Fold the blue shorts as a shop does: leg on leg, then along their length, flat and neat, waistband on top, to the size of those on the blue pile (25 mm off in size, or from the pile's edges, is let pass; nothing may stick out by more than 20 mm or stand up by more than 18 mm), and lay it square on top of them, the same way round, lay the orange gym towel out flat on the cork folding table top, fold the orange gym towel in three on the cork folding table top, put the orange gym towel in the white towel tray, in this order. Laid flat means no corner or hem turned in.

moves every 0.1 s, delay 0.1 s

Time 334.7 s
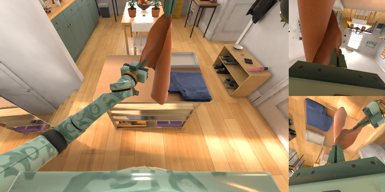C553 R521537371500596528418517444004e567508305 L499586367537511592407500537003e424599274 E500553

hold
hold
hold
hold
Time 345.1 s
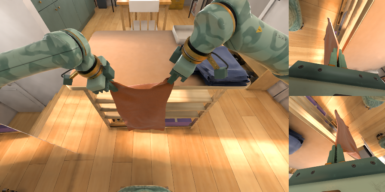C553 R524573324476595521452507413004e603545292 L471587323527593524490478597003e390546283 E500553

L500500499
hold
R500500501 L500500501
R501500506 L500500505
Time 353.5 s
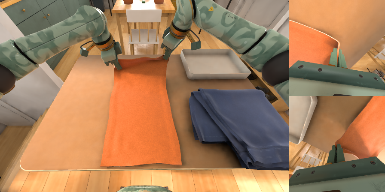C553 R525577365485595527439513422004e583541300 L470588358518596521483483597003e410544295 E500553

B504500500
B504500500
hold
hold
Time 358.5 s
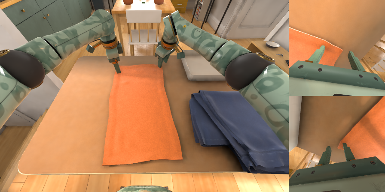C553 R524596379494597525431514429039e564546303 L464597371504599514475487596075e426544300 E500553

hold
R500495500500498499500 L500495500501501500497
R500491500500495498500 L500490501
R500485499501493498500 L499484502501502501500
R501482500502491498500 L499481503502503501493
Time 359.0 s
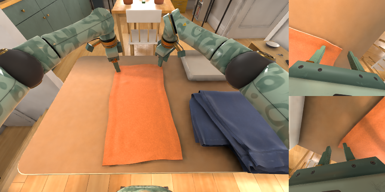C553 R524595379495597524434515427039e564545303 L464595371504599515476487596072e426543300 E500553

R501480500502488497500 L499479503503503501500
R500481499501486496500 L499480501502503501494
R499482498500485495500 L500483500501504501500
R499483497500484494500 L500484500501504501493
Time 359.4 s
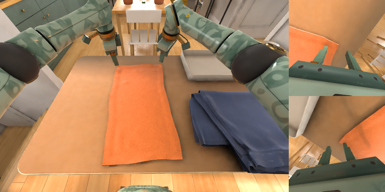C553 R524587379495596526448520417039e566540304 L463587373503598517481483597059e426539301 E500553

R498483496500483494500 L500484499501503502500
R497484495500483494500 L499485498501503502494
R496485494500483494500 L500486498502503502500
R496486494499483494500 L499488498501503502494
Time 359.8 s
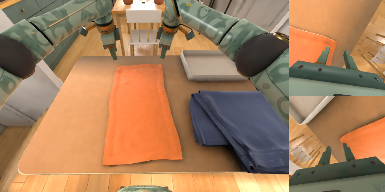C553 R523580377497597525473523407039e565535304 L463580373502598519487482597046e426536301 E500553

R496488494499484495500 L500490497501503501500
R496490494500486496500 L501492497501503501500
R496493495500490497500 L500494498501502501500
R497496496500494498500 L500496498
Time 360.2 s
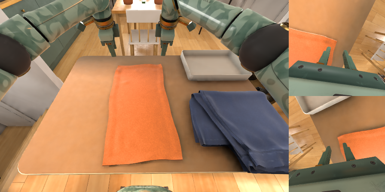C553 R521575375499597524498524403039e565531304 L463576372500598520492480598040e425534301 E500553

R499498498500497499500
R500499499
hold
hold
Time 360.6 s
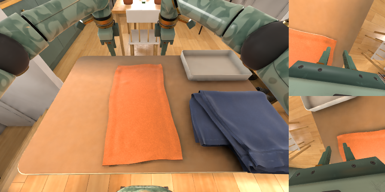C553 R521574374499597524504524403039e564530304 L463575371500598521492479598040e424534300 E500553

hold
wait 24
R500501500499503501500 L500502500499498499500
R500504500499506502500 L500505500499495498500
R499508500498509504500 L501508500498491497500
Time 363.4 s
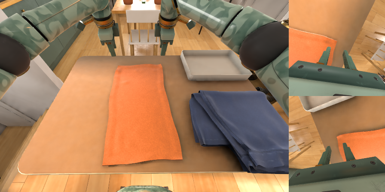C553 R521575374499597523500523403039e564530304 L463576372501598520490480598040e424534301 E500553

R499510501497511506500 L501510501497487496497
R499512501497513507500 L502512502497485495500
R500512502497515507500 L502513502497485494500
R500512502496515507500 L501513501497485494500
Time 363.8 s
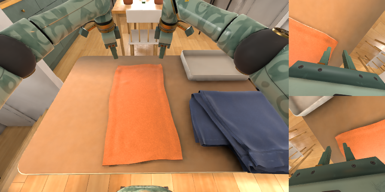C553 R520580375494598519481518403039e563533304 L464581372504599516470486594037e426536301 E500553

R499512502496515508500 L501512501497485494500
R499512502497515508500 L502512502497485494500
R499512502497514507497 L503513502497484494500
R499512502496514507497 L503513502497484494500
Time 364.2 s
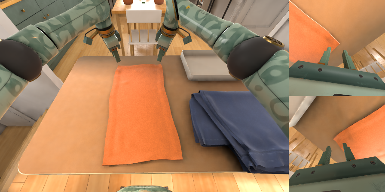C553 R520585376487598516458509410039e561537304 L464587373509599513448494585037e428538301 E500553

R499512502496514507500 L501512502497485495500
R499511502497514507500 L501511501497486495500e502502500
R499509501498512506500 L502510501498488495500
R500507501498509504500 L501507501499491497500
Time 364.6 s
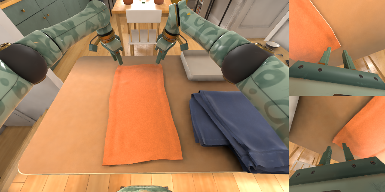C553 R519591377480597513440498420036e559541304 L465593374514598511430502571037e430541301 E500553

R500504500499505503500 L500504500499495498500
R499501500500502502500 L500501500
L501500499500499500500
L501499499
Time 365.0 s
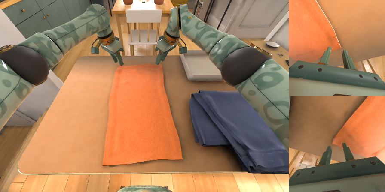C553 R519593378477596513434495425036e560543303 L465594375516598511425505566037e430542301 E500553

L500499500500500500500
hold
L500499499
hold
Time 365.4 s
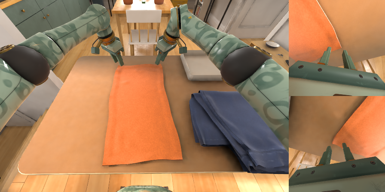C553 R519593378477596513435495425036e560543303 L466594375516598511425505566037e431542301 E500553

hold
R500503499 L500503499
R501507499 L500506499
R501509500 L500507500
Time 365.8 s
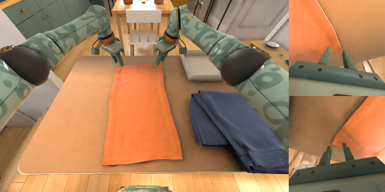C553 R519594378477596513435495425036e560543303 L465596375516598511425505566037e430542301 E500553

R500508500 L500507500
R500507500 L500507499
R500507500 L500507499
R500505499 L500504499
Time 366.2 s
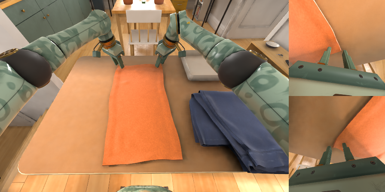C553 R520597378477596513435495425036e559545303 L465599375516598511425505566037e431544301 E500553

hold
hold
hold
L500500500
R500500500
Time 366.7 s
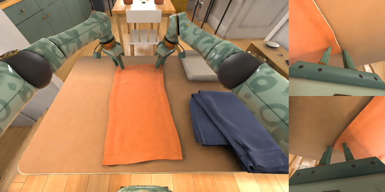C553 R519598378477596513435495425036e559546303 L465600375516598511425505566037e431544301 E500553

L500501499
R500500499
R500501499
hold
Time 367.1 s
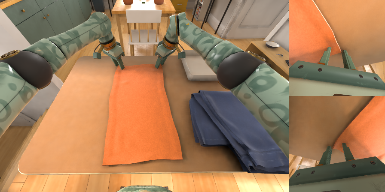C553 R520599378477596513435495425036e559546303 L465600375516598511425505566037e431545301 E500553

R500500500 L500500500
hold
hold
hold
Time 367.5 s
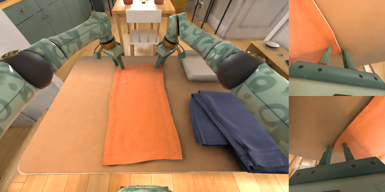C553 R520599378477596513435495425036e559546303 L465600375516598511425505566037e431545301 E500553

L500501500
R500501500
L500502500
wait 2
R499501499500500500492 L501502499500500500492
R498501498500500500487 L502502498500500500486
R499501498 L502502497
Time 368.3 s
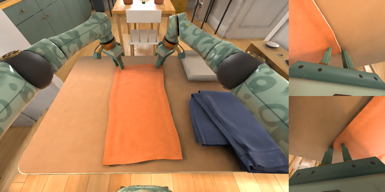C553 R519599378477596513435494425023e559546303 L466600375517598511425506566023e431545301 E500553

R499501498500500499495 L502502498500500500494
R498501497 L503502497
R498501497500500500494 L502502497500500500495
R498501497 L502502497
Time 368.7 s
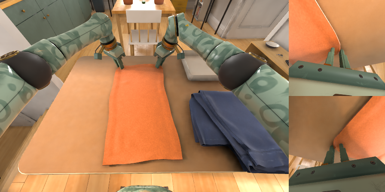C553 R518599377477596513435495424012e560546303 L467600374517598511425506566012e430545301 E500553

R498502498500501500494 L502502498500500501494
R498502497500500500494 L502502497500500501494
R499502497 L502502498
R498502497 L502502498
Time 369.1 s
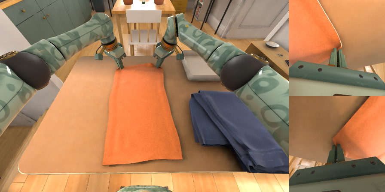C553 R518599376477596514435495425004e562547303 L468600373516598511425505566004e429545301 E500553

R498502497 L503502497
hold
hold
hold
R500498498500499499500 L500498498502502499500
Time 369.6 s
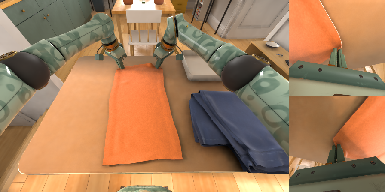C553 R517599375477596514435495425004e563547303 L468600372516598511425505566004e429545301 E500553

R500493496501497499500 L500492496504503498500
R500485493502494499500 L500485493505506497500
R501479489503491500500 L500479489506509497500
R501477485503488501500 L500476485505511498500
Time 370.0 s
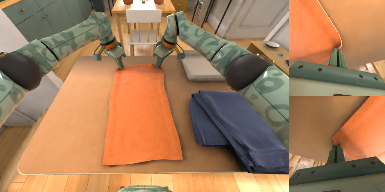C553 R517595374478596514438497421004e566546303 L469597371519597515428503570004e423545299 E500553

R501477483503487501500 L501477482504513499500
R501479481503487501500e524500495 L501478480504513499500
R501480479504487502500 L501480479504513499500e479492493
R502482479504486501500 L501482479504514500495
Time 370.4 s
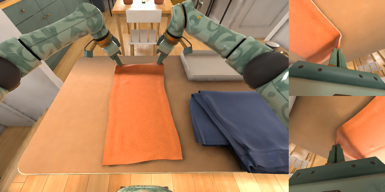C553 R518586367474595515454501411003e576545302 L469587364524595519442499581004e412543296 E500553

R502483479504485500500 L501483479504515500500
R501484477504485500500 L501483478504515500500
R501484477504485501500 L500484477504516501500
R502485477504484500500 L501485476504516501500
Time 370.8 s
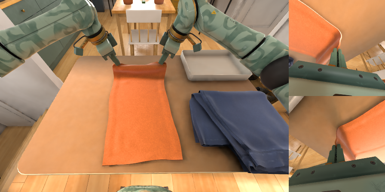C553 R518578357470594516474508404003e586544300 L469580354528594520461493592002e404540293 E500553

R502487477504484500500 L501487476504516501500
R501490477504485500500 L501490476505516501500
R501492477504485500500 L501493476505516501500
R502496477504485498500 L501497477504515502500
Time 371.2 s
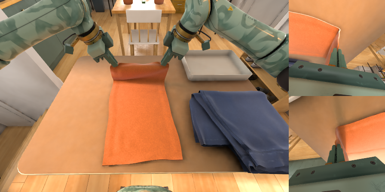C553 R519573348466593515496515401003e593543297 L470574344532593519484485598002e398539289 E500553

R502501478505485497500 L500501478504514504500
R501504479505485496500 L501504479504514505500
R501506479505485495500 L501506479505515506500
R502507479505486495500 L500508479505515506500
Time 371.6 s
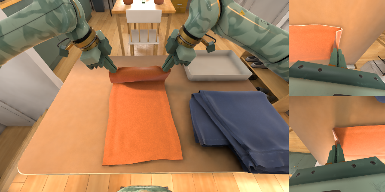C553 R520573338467593515519522404003e598542295 L470574335531593519506478597002e395540287 E500553

R502509479505486495500 L501509479505514506500
R501510480505486495500 L501510479504514506500
R501511480505486495500 L501511480504514506500
R501512479504486495500 L501512480504514505500
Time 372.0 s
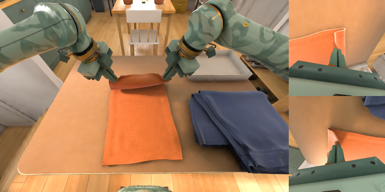C553 R521577329470594516541528413003e602543293 L471578326527594519529473592002e393542285 E500553

R502513479504486495500 L501513479504513506500
R502515479504487494500 L501515479504513506500
R501516480503488494500 L501517479503513506500
R501517482502489495500 L500518481502511506500
